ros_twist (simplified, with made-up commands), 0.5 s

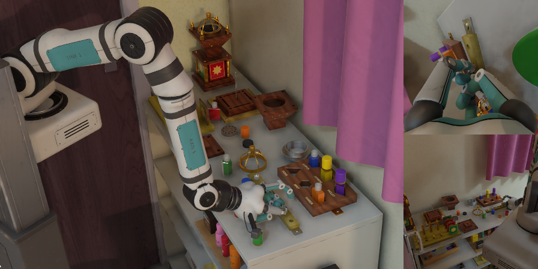R 400 -492 29, 78 -35 -53, 24 94 -26, 13, tips 0 -10 143, -22 7 87, -9 -14 111, -9 13 148, -39 -13 146. Base. Camera -594 -1286 1115, 57 61 -55, 69 -72 -8

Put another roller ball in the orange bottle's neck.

twist: {linear: {x: 0.017, y: -0.009, z: 0.074}, angular: {x: 0.00, y: 0.00, z: 0.00}}
gripper: {position: 0.000}
thumb: {thumb_x: 0.000, thumb_y: 0.000, thumb_z: 0.000}
index: {index_x: 0.000, index_y: 0.000, index_z: 0.000}
middle: {middle_x: 0.000, middle_y: 0.000, middle_z: 0.000}
ring: {ring_x: 0.000, ring_y: 0.000, ring_z: 0.000}
little: {little_x: 0.000, little_y: 0.000, little_z: 0.000}
cmd_vel: {linear: {x: 0.000, y: 0.000}, angular: {z: 0.000}}
